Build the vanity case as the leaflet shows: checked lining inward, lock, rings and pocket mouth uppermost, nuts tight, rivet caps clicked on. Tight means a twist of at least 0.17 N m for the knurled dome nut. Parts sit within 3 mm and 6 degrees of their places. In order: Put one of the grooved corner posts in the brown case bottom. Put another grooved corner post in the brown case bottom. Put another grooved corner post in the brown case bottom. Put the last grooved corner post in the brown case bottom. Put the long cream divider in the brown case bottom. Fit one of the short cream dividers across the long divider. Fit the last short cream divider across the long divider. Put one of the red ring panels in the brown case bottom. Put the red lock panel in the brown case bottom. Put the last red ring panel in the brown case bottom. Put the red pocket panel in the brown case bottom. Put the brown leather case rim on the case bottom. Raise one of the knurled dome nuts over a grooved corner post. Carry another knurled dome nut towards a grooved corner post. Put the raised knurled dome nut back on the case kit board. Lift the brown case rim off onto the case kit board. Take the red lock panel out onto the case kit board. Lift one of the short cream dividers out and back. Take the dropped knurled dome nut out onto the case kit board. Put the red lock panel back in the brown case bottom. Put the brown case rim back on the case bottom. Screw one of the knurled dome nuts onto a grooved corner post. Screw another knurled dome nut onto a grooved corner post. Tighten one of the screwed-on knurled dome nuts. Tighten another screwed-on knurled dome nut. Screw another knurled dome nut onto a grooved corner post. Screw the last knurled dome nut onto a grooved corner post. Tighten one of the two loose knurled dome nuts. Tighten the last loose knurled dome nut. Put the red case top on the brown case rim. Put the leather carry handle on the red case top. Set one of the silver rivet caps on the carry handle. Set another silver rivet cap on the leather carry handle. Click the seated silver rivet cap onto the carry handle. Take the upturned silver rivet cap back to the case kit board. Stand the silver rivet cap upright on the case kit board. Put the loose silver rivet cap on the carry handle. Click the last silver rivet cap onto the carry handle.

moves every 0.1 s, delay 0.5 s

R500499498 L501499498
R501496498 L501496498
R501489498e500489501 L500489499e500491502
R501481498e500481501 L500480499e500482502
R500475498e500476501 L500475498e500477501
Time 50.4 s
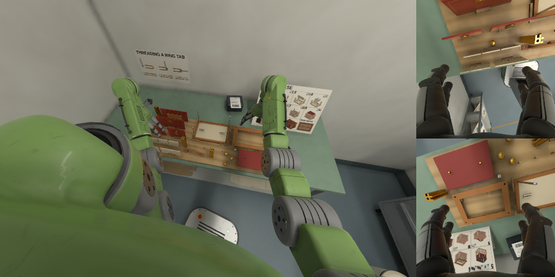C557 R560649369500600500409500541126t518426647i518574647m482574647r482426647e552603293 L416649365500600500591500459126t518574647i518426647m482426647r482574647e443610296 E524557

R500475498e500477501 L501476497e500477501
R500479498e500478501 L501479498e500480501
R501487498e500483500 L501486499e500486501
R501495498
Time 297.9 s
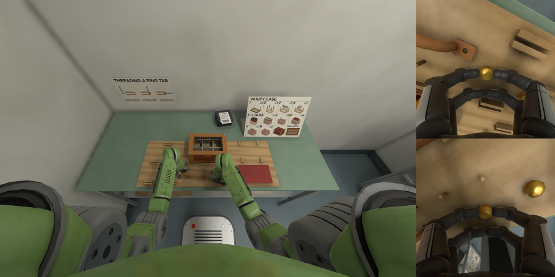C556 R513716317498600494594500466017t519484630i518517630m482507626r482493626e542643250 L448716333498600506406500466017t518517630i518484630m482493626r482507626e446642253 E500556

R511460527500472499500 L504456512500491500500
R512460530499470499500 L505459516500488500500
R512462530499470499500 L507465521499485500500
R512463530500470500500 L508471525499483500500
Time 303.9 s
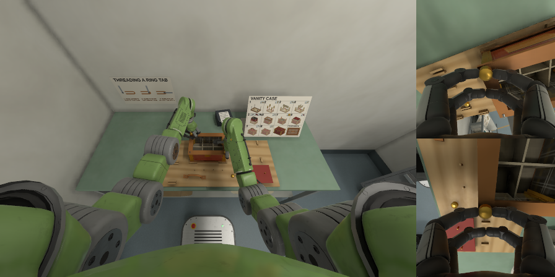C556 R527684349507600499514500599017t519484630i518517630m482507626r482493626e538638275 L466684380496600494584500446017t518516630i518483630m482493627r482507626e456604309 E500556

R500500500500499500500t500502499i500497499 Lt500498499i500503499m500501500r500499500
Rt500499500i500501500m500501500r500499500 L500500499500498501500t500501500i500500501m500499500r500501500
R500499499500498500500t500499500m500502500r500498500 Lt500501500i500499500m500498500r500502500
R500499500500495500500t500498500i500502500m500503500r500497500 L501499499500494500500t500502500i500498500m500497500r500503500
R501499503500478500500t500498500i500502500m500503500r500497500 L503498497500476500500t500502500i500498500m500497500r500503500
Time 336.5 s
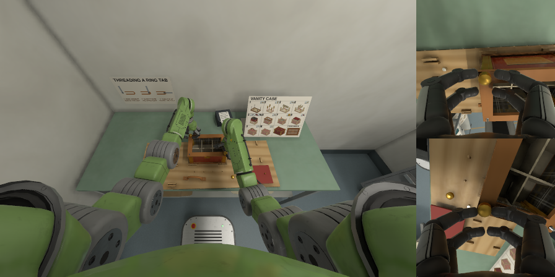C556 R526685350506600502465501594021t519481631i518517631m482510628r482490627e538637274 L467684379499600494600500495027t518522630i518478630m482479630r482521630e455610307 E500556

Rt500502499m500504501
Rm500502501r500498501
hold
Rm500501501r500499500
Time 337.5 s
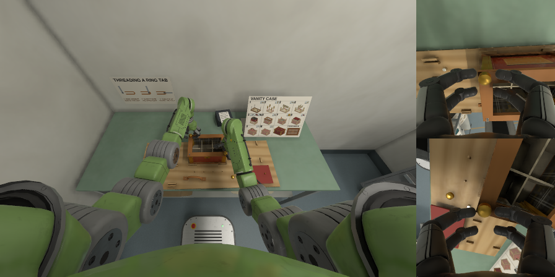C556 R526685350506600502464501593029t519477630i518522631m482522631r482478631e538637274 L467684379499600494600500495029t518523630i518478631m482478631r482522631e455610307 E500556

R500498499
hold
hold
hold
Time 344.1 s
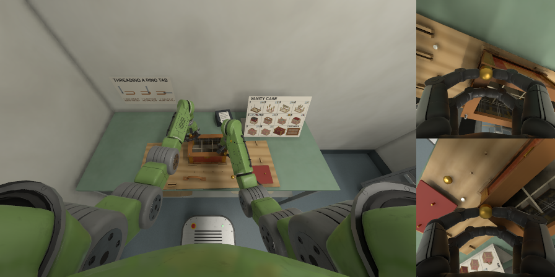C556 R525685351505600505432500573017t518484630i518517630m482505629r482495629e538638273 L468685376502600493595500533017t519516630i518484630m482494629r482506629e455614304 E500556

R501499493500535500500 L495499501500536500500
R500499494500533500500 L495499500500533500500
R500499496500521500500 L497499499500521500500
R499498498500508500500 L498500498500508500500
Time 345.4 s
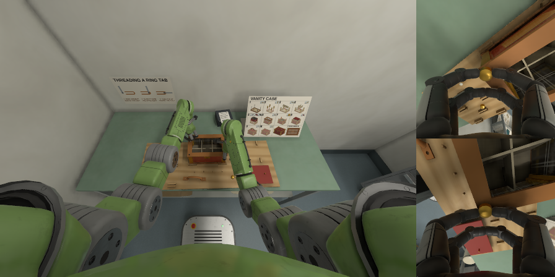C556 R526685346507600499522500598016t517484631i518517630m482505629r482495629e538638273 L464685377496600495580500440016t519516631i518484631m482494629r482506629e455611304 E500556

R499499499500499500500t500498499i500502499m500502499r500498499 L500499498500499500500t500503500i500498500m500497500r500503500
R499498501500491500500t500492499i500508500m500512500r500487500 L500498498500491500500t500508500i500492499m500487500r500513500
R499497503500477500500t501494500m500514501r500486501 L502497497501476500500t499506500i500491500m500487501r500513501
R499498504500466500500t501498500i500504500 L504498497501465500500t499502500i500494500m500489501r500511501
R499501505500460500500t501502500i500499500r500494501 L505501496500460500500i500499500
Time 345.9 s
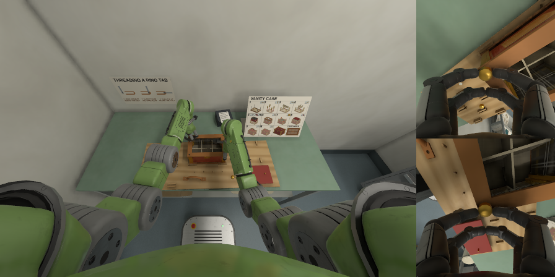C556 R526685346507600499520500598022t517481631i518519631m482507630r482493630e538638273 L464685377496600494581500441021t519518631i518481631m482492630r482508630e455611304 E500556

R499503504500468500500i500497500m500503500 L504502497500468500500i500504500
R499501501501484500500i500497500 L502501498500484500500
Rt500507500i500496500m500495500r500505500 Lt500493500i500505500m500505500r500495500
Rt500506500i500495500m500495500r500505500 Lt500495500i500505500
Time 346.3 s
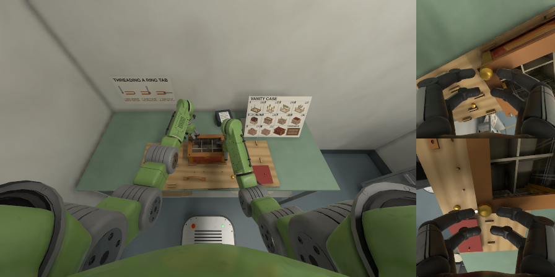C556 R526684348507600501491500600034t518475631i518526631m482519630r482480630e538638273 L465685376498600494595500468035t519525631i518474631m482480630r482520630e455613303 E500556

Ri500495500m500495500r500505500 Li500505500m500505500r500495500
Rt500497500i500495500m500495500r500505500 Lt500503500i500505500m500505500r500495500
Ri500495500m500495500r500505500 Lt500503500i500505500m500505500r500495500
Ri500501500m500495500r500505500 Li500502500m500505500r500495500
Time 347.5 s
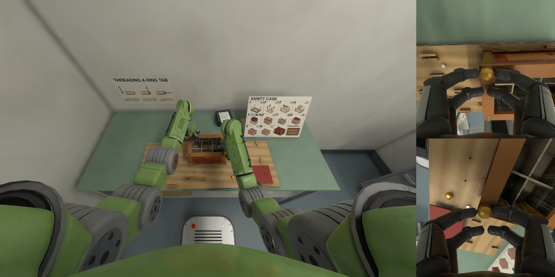C556 R525685349506600503463499593024t518479631i518519631m482509631r482491631e538638273 L466685376500600494600500497023t518521630i518482631m482491631r482509631e455614303 E500556

Ri500475484r500522482
Ri500474484m500478483r500522483 Lt500482490i500527482m500523483r500477483
Rt501517490 L500499499500501500500
R501499499500501500500 L500499499500502500500
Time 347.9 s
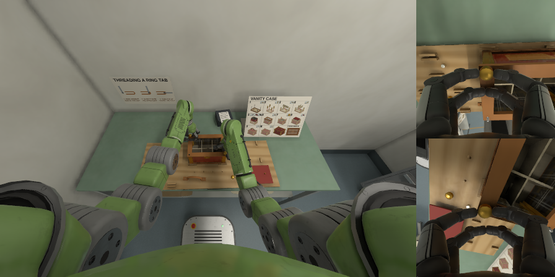C556 R525685349506600503463499593017t518483630i518516630m482506630r482494630e538638273 L466686376500600494600500497018t518517630i518483630m482494629r482506629e455614303 E500556

R501499498500505500500 L499499499500505499500
R501499498500510500500 L498500499500510499500
R501500497500514500500 L497500499500514500500
R501500497500516500500 L497500499500516500500
R501500497500517500500 L497500499500517500500
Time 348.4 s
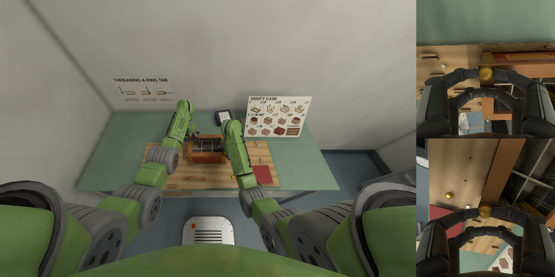C556 R525685349506600503463499593017t519484630i518516630m482505629r482495629e538638273 L466685376499600494600501496018t518516630i518483631m482495629r482505629e455613304 E500556

R501500497499517500500 L497500500500517500500
R501500497499517500500 L497500500500518500500
R502500496500518500500 L497500500500518499500
R502500496500518500500 L497500501500518499500
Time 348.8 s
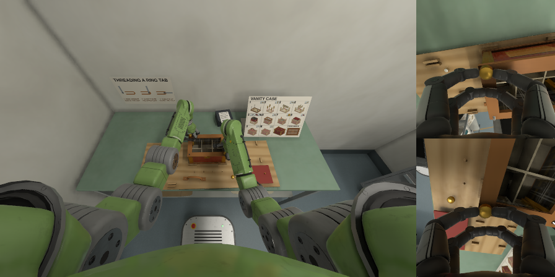C556 R525685349507600503477499597017t519484630i518517630m482505629r482495629e538638273 L465685376498600494598501481018t518517631i518482631m482495629r482505629e455613304 E500556

R502500496500517500500 L497500502500517500500
R502500497500513500500 L498500502500514500500
R503500498500507500500
hold
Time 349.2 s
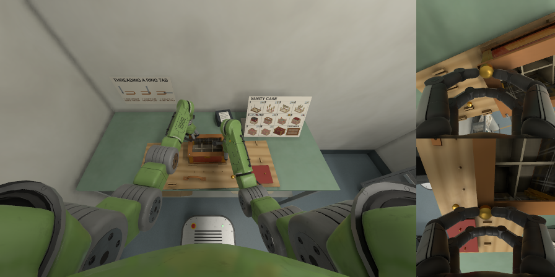C556 R525685348507600500504499600016t519484630i518517630m482505629r482495629e538638274 L464685376497600494590500455019t518517631i518482632m482495629r482505629e455613304 E500556

Ri501473482
hold
hold
hold
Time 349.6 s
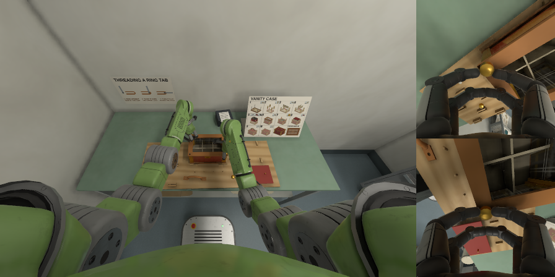C556 R525685347507600499522499598016t519485630i518517631m482505629r482495629e538638274 L464685377497600495580500440018t518517631i518483632m482495629r482505629e455612304 E500556

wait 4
Ri501473482
Ri501473482
R500499499500500500500i501473481 L500499499
Ri501473481
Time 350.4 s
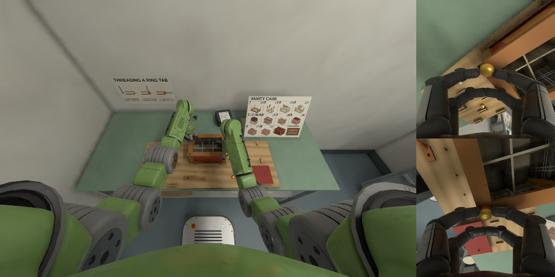C556 R525685347507600499522499598016t519485630i518517631m482505629r482495629e538638274 L464685377496600495580500440018t518517631i518483631m482495629r482505629e455612304 E500556

Ri502473481
Ri502473482
R500499499500500500500i502473482 L500499499
Lm500521483r500478483
Rm500479483r500521483 Lm500520483r500479483
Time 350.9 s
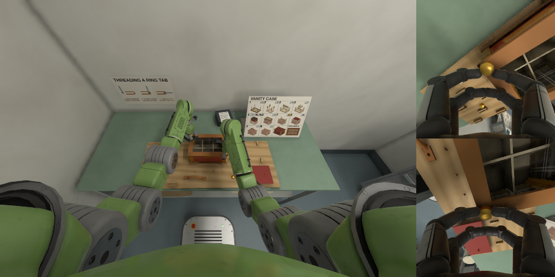C556 R525685347507600499522499598016t519485630i518517631m482505629r482495629e538638274 L463685376497600495580500440014t518516631i518486630m482495629r482505629e454612303 E500556

Rr500520483 Lt500483488i500524483r500480483
Rm500480483 Lm500519483
Rt499509495i500485492m500490493r500509493 Lt500491495i500513493m500509493r500491493
Rt500499500i500499500m500503500r500497500 Lt501500500i500500501m500497500r500503500
Ri500501500m500505500r500496500 Lt501502501i500499501m500495501r500505501
Rt500498500i500502500m500506501r500495501 Lt500503500i500497500m500494500r500506500
Rt500498500i500502500m500505500r500495500 Lt500503500i500497500m500495500r500505500
Rt500497500i500503500 Lt500503500i500496500
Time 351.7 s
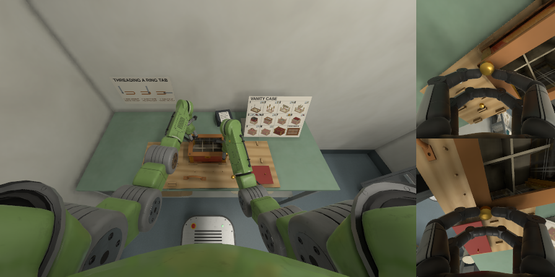C556 R525685347507600499521499598016t519485630i518516631m482505629r482495629e538638274 L463685376496600495580500440013t517516630i518487630m482495629r482505629e454612303 E500556

Rt500492501i500508500m500512501r500488501 Lt500508500i500492500m500488501r500512501
Rt500492500i500509499m500514501r500485501 Lt500510500i500490500m500485501r500515501
Rt499495500i500506499r500487501 Lt500508501i500493500m500487501r500513501
Ri500501500r500493501 Li500497500m500493501r500507501
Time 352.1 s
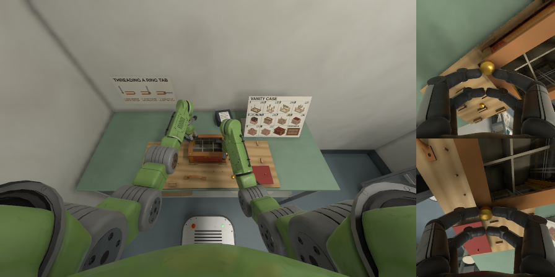C556 R525685347507600499522499598019t519483631i518518631m482510629r482491629e538638274 L463685376496600495580500440017t518518631i518485631m482490629r482510629e455612303 E500556

Ri500498500 Lm500498501
Rt500501500 Lr500500501
Lt501500500r500499500
Lt501499499
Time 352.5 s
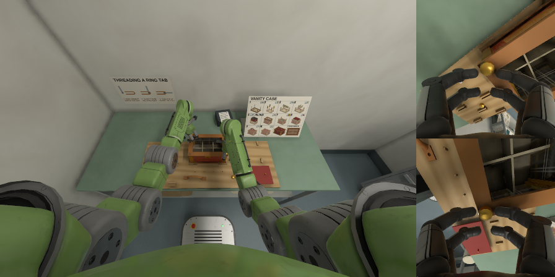C556 R525685347507600499522499598034t519475631i518525631m482521630r482479630e537638273 L463685376496600495580500440033t518526631i518477631m482478630r482522630e454612303 E500556

Rm500499501r500501500 Lm500501500
Lt500499499
Rm500499500 Lt499498500
Lt499497500
hold
R500492498 L497494495499499501500
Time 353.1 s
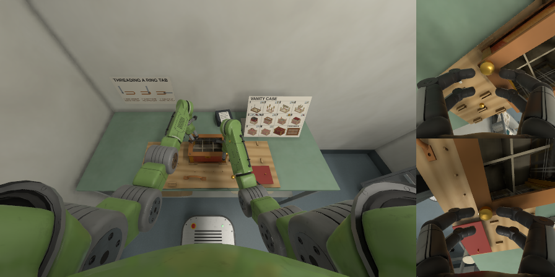C556 R525685347507600499522499598033t518476631i518524631m482525631r482475630e538638273 L463685376496600495580500440036t519528631i518476631m482475631r482525631e454612303 E500556

R501478498500499500500 L491485488498496502500
R502473495500488500500 L482488476495491503500
R503479489500470500500 L470503459491485505500
R502488485500457500500 L462518449488481506500
R502495485499453500500 L460526446487480506500
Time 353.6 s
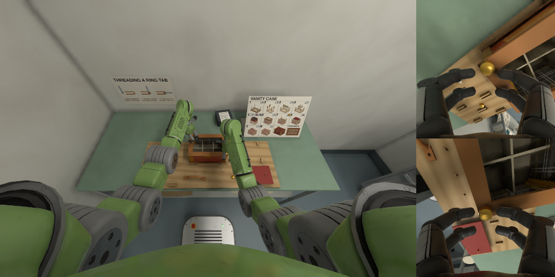C556 R525685347507600499522500598033t518476631i518524631m482524630r482475630e538638273 L463685376496600495580500440033t518525631i518476631m482475631r482525631e454612303 E500556

R502500486499452500500 L462530447486481505500
R503502487499451500500 L462533449486481505500
R503503487500453500500 L463533451487482504500
R503502488500458500500 L466531454488483502500
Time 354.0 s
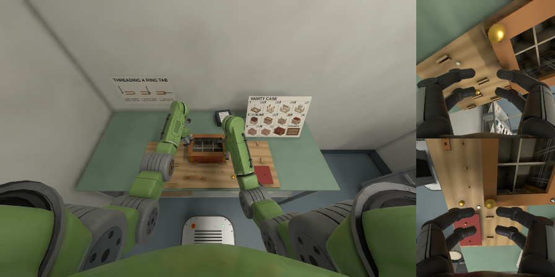C556 R526675343507600502484499599033t518476631i518524631m482524630r482475630e538637270 L451685361492598483590500457033t518525631i518476631m482475631r482525631e450616295 E500556

R502504489500464500500 L471526460489485501500
R502508490500469500500 L480518471492490501500
R502514490500468499500 L489509484496495501500
R503523488500461499500 L496503494
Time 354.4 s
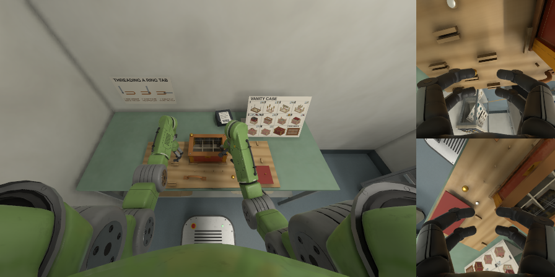C556 R527676338504600506424499565033t518476631i518524631m482524630r482475630e540637263 L436698340494593463599500484033t518525631i518476631m482475631r482525631e443621288 E500556

R504529487500455500500
R504531486500452500500 L501499499
R504530486500452500500
R503531485500452500500
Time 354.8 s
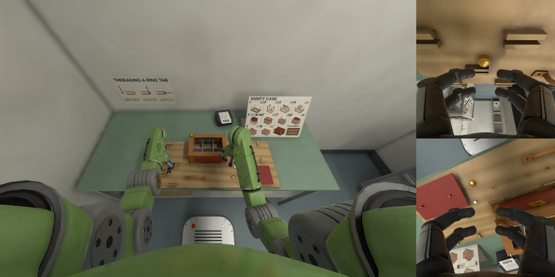C556 R528679334501600507402500519033t518476631i518524631m482524630r482475630e542638257 L427707327500587451600500500033t518525631i518476631m482475631r482525631e439624286 E500556

R503530486500453500500
R503529487500456500500
R502525490501466500500
R501522493501478500500
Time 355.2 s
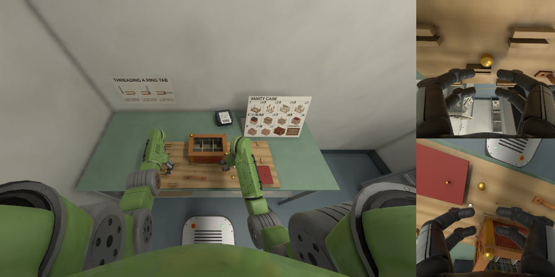C556 R529692329497600505412500452033t518476631i518524631m482524630r482475630e543640250 L426707326500587451600500500033t518525631i518476631m482475631r482525631e438624286 E500556

R501515496500489500500
R501506498
hold
hold
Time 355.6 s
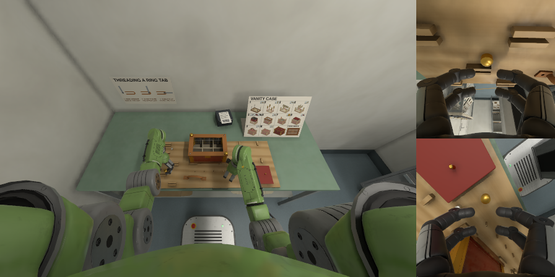C556 R530705324494600502456500410033t518476631i518524631m482524630r482475630e544641246 L426707327500587451600500500033t518525631i518476631m482475631r482525631e439624286 E500556

hold
hold
hold
R501500500
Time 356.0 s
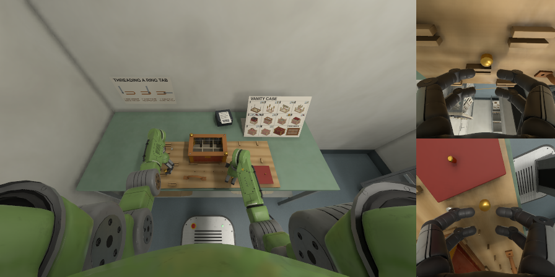C556 R530709323494600502465499406033t518476631i518524631m482524630r482475630e544641245 L426707327500587451600500500033t518525631i518476631m482475631r482525631e439624286 E500556

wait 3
R500508500501499501500
R499516500
R499516499501499501500
R500512499
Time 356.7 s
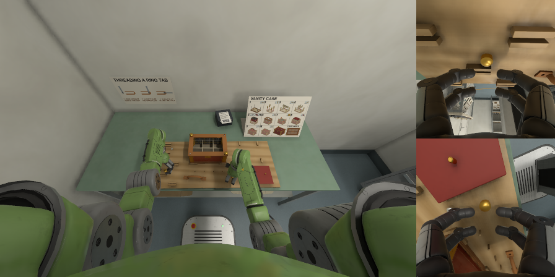C556 R530709323494600502465499406033t518476631i518524631m482524630r482475630e544641246 L426707327500587451600500500033t518525631i518476631m482475631r482525631e439624286 E500556

R501506499
hold
R500501499t500502500i500497500m500498500r500503500
Rt500508500i500492500m500492500r500508500
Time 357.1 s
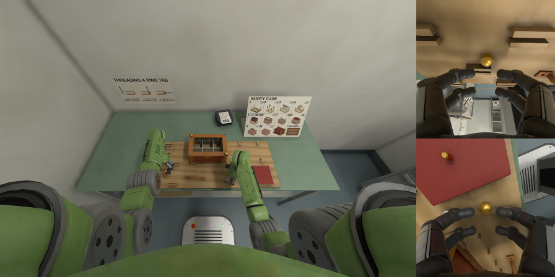C556 R530714323493600502466500406033t518476631i518524631m482524630r482475630e544642246 L426707327500587451600500500033t518525631i518476631m482475631r482525631e439624286 E500556

Rt500511500i500488500m500488500r500512500
Rt500500499i500498499m500498499r500502499
Rt500500499i500496498m500496498r500504498
Rt500503497i500493496m500495496r500505496
